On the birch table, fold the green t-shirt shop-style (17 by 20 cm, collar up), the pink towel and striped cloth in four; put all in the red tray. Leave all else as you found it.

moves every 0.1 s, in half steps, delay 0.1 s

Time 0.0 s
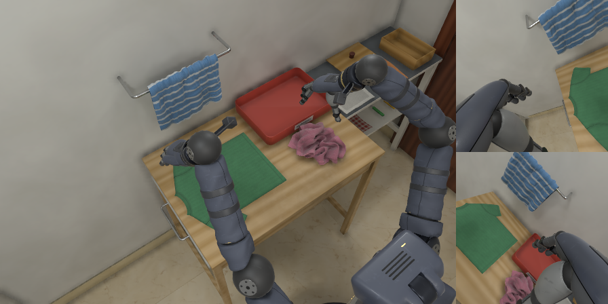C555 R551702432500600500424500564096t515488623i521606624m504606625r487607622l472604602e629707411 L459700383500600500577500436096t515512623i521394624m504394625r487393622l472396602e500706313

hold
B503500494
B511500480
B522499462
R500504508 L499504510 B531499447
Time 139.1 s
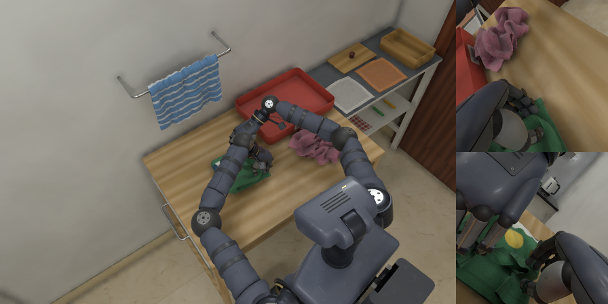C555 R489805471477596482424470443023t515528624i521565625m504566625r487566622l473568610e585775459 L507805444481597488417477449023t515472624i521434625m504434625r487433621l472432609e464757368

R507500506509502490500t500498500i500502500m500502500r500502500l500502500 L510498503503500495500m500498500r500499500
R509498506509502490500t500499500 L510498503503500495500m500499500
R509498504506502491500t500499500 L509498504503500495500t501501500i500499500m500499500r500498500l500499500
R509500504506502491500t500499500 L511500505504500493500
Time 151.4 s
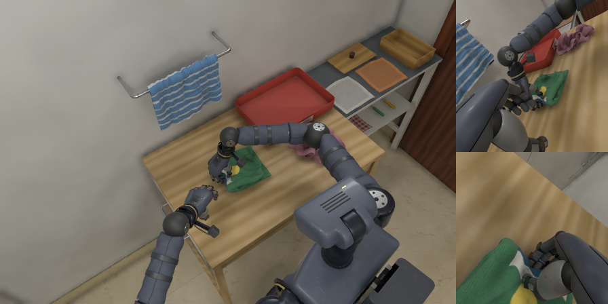C555 R473811443528595515417532455014t515533624i521561625m504562625r487562622l473564609e556762454 L464770389510597524466526410050t515486624i521421625m504421625r487420621l472418609e429751282

R500500500507500487500t502523492i499489496m500495498r500495499l500495500e478484490
R500500500507500487500t504532486i499484494m500492497r500495499l500496500
R500498500505500487500t503523489i499488495
R502500501504500491500t503521490m501495498l500499500
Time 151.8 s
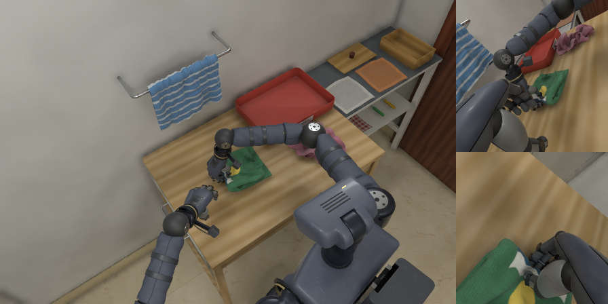C555 R473811443537591520420542457001t515542622i520558624m504558624r487556621l473559609e552759451 L464770389510597524466526410050t515486624i521421625m504421625r487420621l472418609e429751282

Rt502518492i500488496r500499500l500498500
Rt502515494i500490497m501496499
Rt502517492i500488496r500499500
Rt503525487i499483493m500493497r500498500l500499500
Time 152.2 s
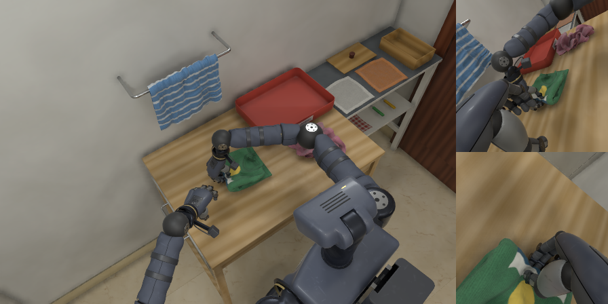C555 R474811443539590521421544457001t516543622i520558625m505558624r487555621l473557609e551759451 L464770389510597524466526410050t515486624i521421625m504421625r487420621l472418609e429751282

Rt504530483i499480492m500491496
Rt505533480i500478490m500490495
Rt506534479l500499500
Ri504477490m501490496
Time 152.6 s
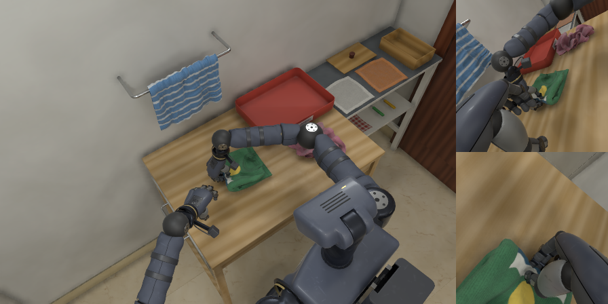C555 R474811443539590521421544457000t514543622i516559625m504557624r487554621l472556609e551759451 L464770389510597524466526410050t515486624i521421625m504421625r487420621l472418609e429751282

Rt507534479
Rr500499500
Rt507535479i503476490l500499500
hold
Ri502476489m500489495r500499500
Rt504535478i498475488m500489495r500498500l500499500
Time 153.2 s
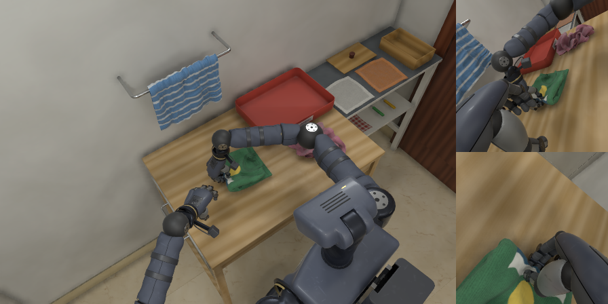C555 R474811443539590521421544457000t517545622i523559626m505557624r487553621l472555609e551759451 L464770389510597524466526410050t515486624i521421625m504421625r487420621l472418609e429751282

hold
Ri499474488
R500496500
R500492500
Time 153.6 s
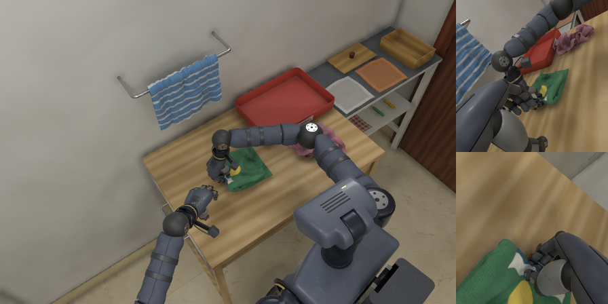C555 R474810443539590521421544457000t517545622i522559626m504556624r487552621l472554609e551759451 L464770389510597524466526410050t515486624i521421625m504421625r487420621l472418609e429751282

R500486500
R502482501
R504480501
R504476501
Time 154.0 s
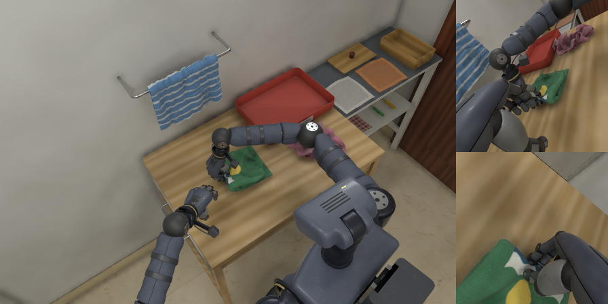C555 R474807443539590521421544457000t517545622i522559626m504555624r487552621l472554609e551757451 L464770389510597524466526410050t515486624i521421625m504421625r487420621l472418609e429751282

R504472501
R506470502
R507468504
R509466504499500502500
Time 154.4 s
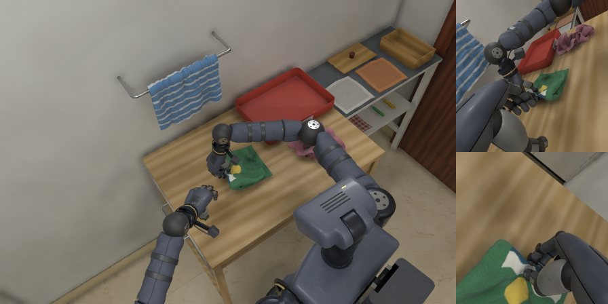C555 R475801444539590521421544457000t517545622i522559626m504555624r487552621l472554609e552754452 L464770389510597524466526410050t515486624i521421625m504421625r487420621l472418609e429751282

R511466505e515480506
R513468507497500503500e517478507
R514470508497500503500e516486508
R514472508497500503500
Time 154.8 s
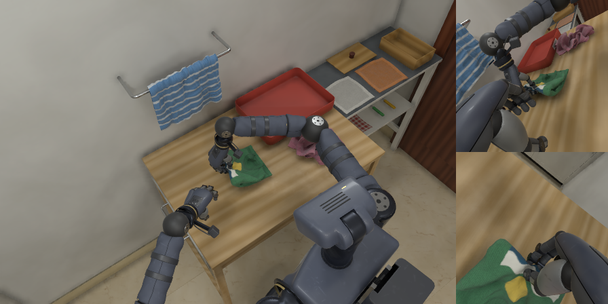C555 R477794445536591520420541456000t517545622i522559626m504555624r487552621l472554609e556751453 L464770389510597524466526410050t515486624i521421625m504421625r487420621l472418609e429751282

R513476507497500503500
R511482507497500503500
R509482506
R509486504499500502500
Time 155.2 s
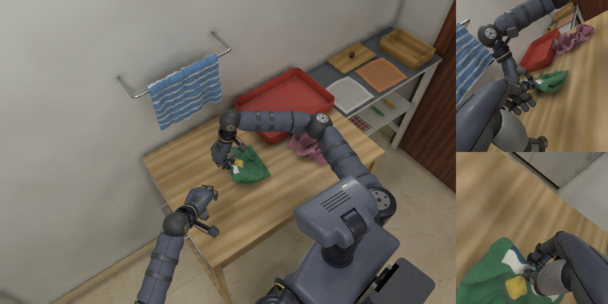C555 R480790446534592518419539456000t517545622i522559626m504555624r487552621l472554609e559750455 L464770389510597524466526410050t515486624i521421625m504421625r487420621l472418609e429750282

R507490504499500502500
R503496503499500502500
R500498500
hold
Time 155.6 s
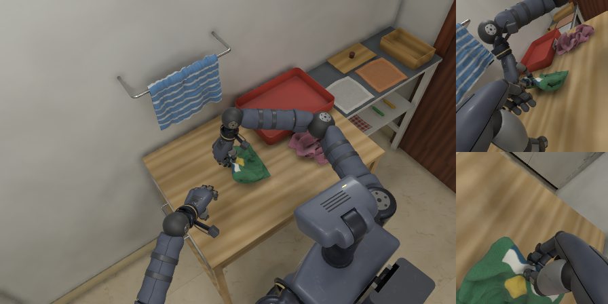C555 R481789447533593518419537456000t517545622i522559626m504555624r487552621l472554609e560750455 L464770389510597524466526410050t515486624i521421625m504421625r487420621l472418609e429750282

hold
hold
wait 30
R507490504499500502500
R515482506
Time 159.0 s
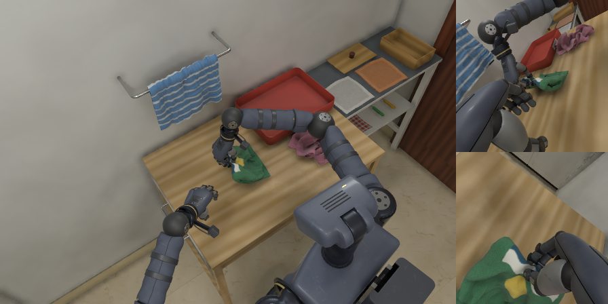C555 R481787447532593518418537456000t517545622i522559626m504555624r487552621l472554609e561749455 L464770389510597524466526410050t515486624i521421625m504421625r487420621l472418609e429750282

R520476509497500503500
R521476508497500503500
R520474509497502503500
R518472509
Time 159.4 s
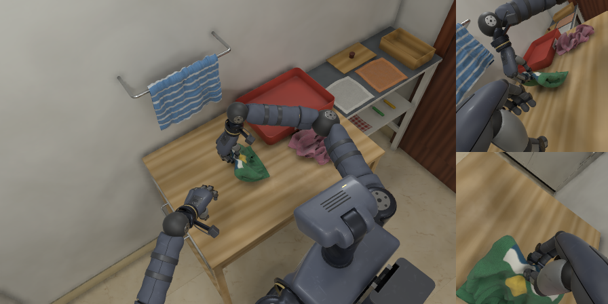C555 R485783449530594516417534455000t517545622i522559626m504555624r487552621l472554609e565748457 L464770389510597524466526410050t515486624i521421625m504421625r487420621l472418609e429750282

R520470511499502504500
R522470512499502504500
R523468514497504503500
R523466516497504503500
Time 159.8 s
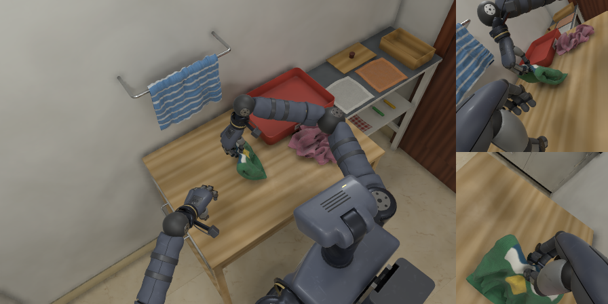C555 R489777451528595514416531457000t517545622i522559626m504555624r487552621l472554609e570747458 L464770389510597524466526410050t515486624i521421625m504421625r487420621l472418609e429750282

R522464518497506505500
R524460521498506506500
R525454523498510506500
R524450525497516505500e531478502
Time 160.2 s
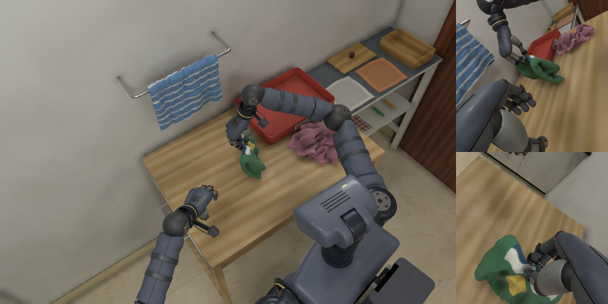C555 R494768456525596511412527461000t517545622i522559626m504555624r487552621l472554609e575744459 L464770389510597524466526410050t515486624i521421625m504421625r487420621l472418609e429750282

R524446527497520505500
R525446529498524506500
R527454530498526506500
R529462532498528506500
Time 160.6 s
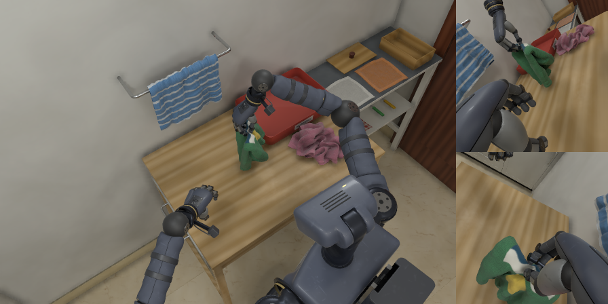C555 R500757461522597505406522476000t517545622i522559626m504555624r487552621l472554609e581740459 L464770389510597524466526410050t515486624i521421625m504421625r487420621l472418609e429750282

R528472534499528504500
R528480536501526504500
R530484537501526504500
R529484539501526502500
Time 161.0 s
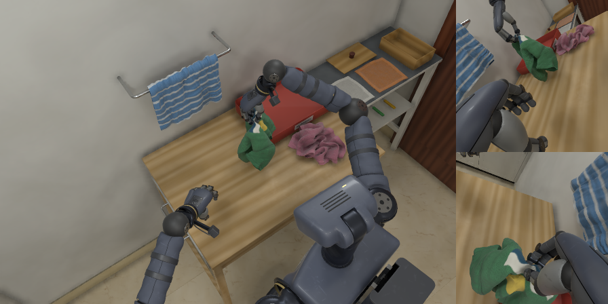C555 R506753469519598501402519495000t517545622i522559626m504556624r487552621l472554609e588739459 L464770389510597524466526410050t515486624i521421625m504421625r487420621l472418609e429750282

R529486541501528502500
R529488541501528502500
R528490543501528504500e527492499
R526490542501528504500
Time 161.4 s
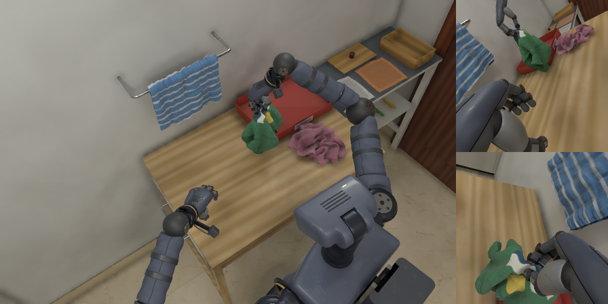C555 R512750477517599498403517515000t517546622i522559626m504556624r487552621l472554609e593738459 L464770389510597524466526410050t515486624i521421625m504421625r487420621l472418609e429750282

R527492540501528502500
R527494540501528502500m501490495
R525494540499528502500
R523496537499528502500
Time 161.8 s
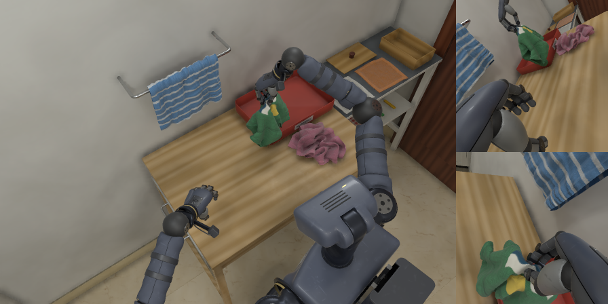C555 R518749487513599494408515538000t517546622i522559626m504556624r487552621l472554609e598738459 L464770389510597524466526410050t515486624i521421625m504421625r487420621l472418609e429750282

R522498535499526502500
R520500534501524502500
R518502534502524501500
R517504531500522500500
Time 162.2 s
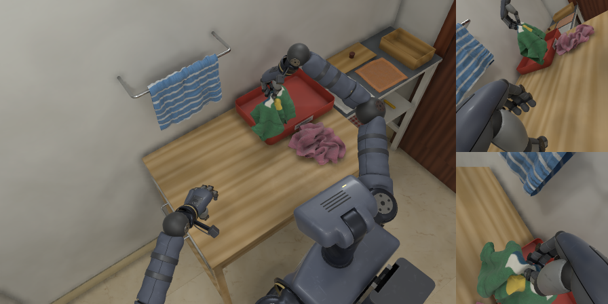C555 R522749494511599493417513554000t516546622i522559626m504556624r487552621l472554609e600738459 L464770389510597524466526410050t515486624i521421625m504421625r487420621l472418609e429750282

R515506529500522500500
R514508526500522500500
R514508526500520500500
R512506524500518500500e507496498
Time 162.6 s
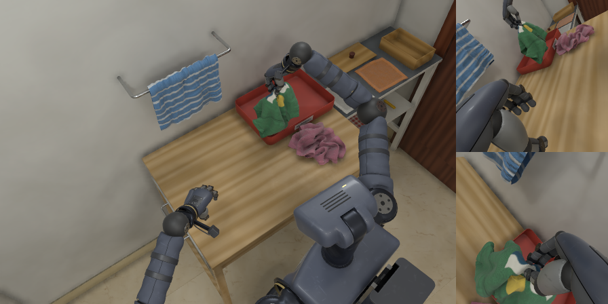C555 R525750499510599491425514565000t516546622i522559626m504556624r487552621l472554609e601738459 L464770389510597524466526410050t515486624i521421625m504421625r487420621l472418609e429750282

R509506521500516500500
R509506521502514501500
R507508520501514498500
R508508519501514498500
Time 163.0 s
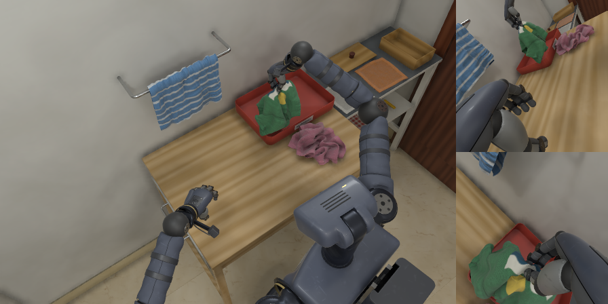C555 R527752504509599490433513573000t516546622i522559626m504556624r487552621l472554609e602738458 L464770389510597524466526410050t515486624i521421625m504421625r487420621l472418609e429750282

R506508516500512500500
R507508514500512500500
R507506514500512500500
R505506514500510500500
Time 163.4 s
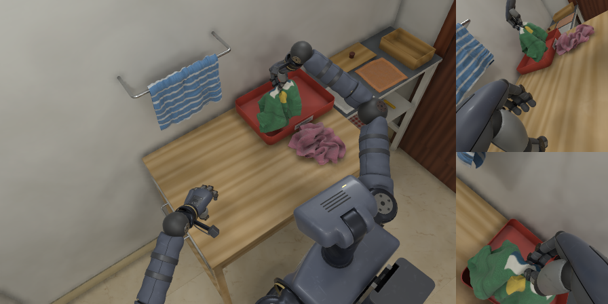C555 R528754507508599489440514579000t516546622i522559626m504556624r487552621l472554609e601738458 L464770389510597524466526410050t515486624i521421625m504421625r487420621l472418609e429750282

R505506514501510498500
R505506512501510498500
hold
R501502502
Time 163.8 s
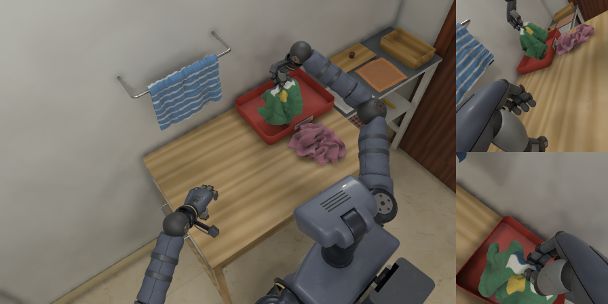C555 R529755509508599488445514582000t516546622i522559626m504556624r487552621l472554609e601739459 L464770389510597524466526410050t515486624i521421625m504421625r487420621l472418609e429750282

R500500500
hold
hold
hold
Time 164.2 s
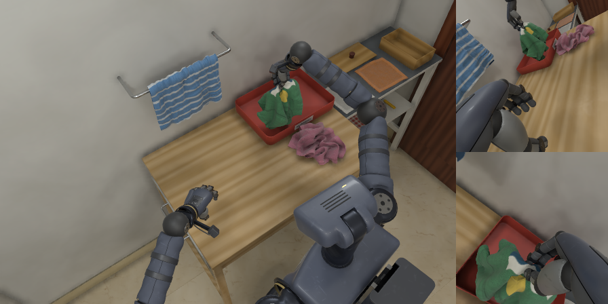C555 R529755509508599489445514582000t516546622i522559626m504556624r487552621l472554609e601739459 L464770389510597524466526410050t515486624i521421625m504421625r487420621l472418609e429750282

hold
hold
hold
hold
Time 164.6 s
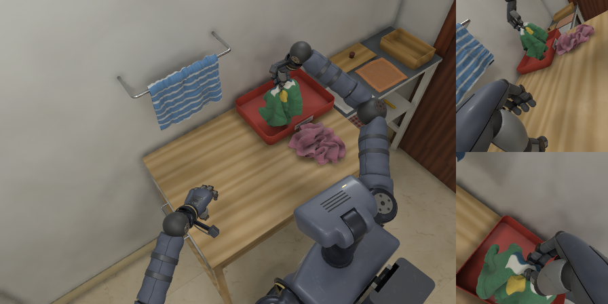C555 R529755509508599489444514582000t516546622i522559626m504556624r487552621l472554609e601739459 L464770389510597524466526410050t515486624i521421625m504421625r487420621l472418609e429750282

hold
hold
hold
hold
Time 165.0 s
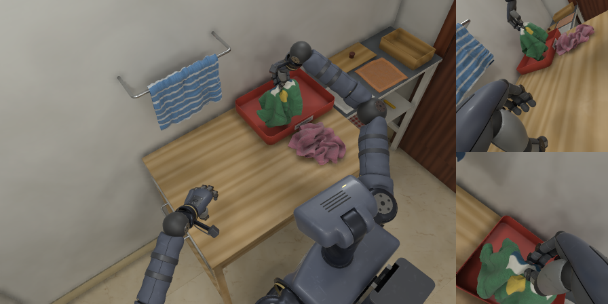C555 R529755509508599489444514582000t516546622i522559626m504556624r487552621l472554609e601739459 L464770389510597524466526410050t515486624i521421625m504421625r487420621l472418609e429750282

L504498507502500499500
L508496517505502497500
L512496526507504498500
L515496531507504498500
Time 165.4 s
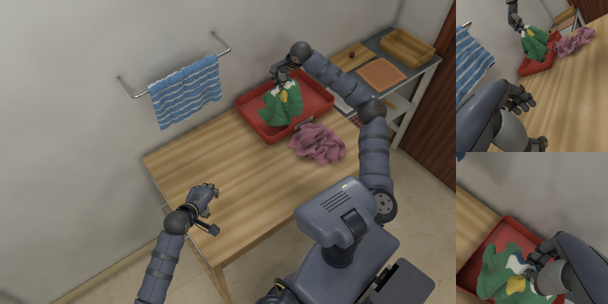C555 R529755509508599489444514582000t516546622i522559626m504556624r487552621l472554609e601739459 L466769393512595527465530411050t515486624i521421625m504421625r487420621l472418609e429751285

L519492538509504496500
L521492545512506495500
L524492550514506493500
L526490552514506493500
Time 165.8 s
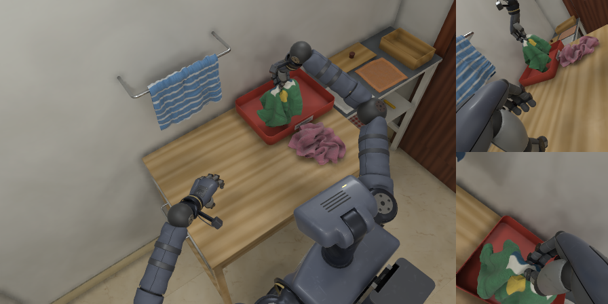C555 R529755509508599489444514582000t516546622i522559626m504556624r487552621l472554609e601739459 L471767403517592535463539416050t515486624i521421625m504421625r487420621l472418609e428752293

L526490550514506495500e497502543
L523492547514506495500
L520492541512506495500
L516494533509504496500
